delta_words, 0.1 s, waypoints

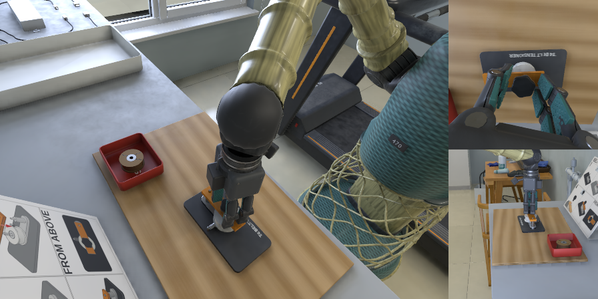R 56 460 276, 0 100 1, 35 1 -94, 47. Camera 1397, 7 73 68, 100 -10 0

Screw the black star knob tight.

R away 1 ccw 49
